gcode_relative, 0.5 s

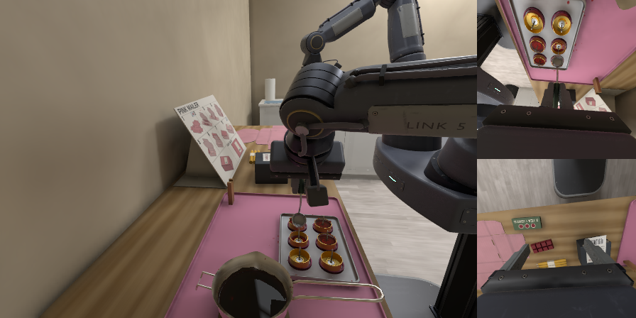R 379 -233 216, 0 0 -100, 0 100 0, 110. L 427 270 142, 1 -59 -81, 100 2 0, 11. Base. Camera 455 705 361, 20 -92 -35, -98 -20 -5

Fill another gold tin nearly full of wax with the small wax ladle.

T1 G91 G1 X0.1 Y-0.4 Z-0.1
T2 G91 G1 X26.4 Y38.2 Z33.3 A15.4 B0.0 C0.1 S0.0
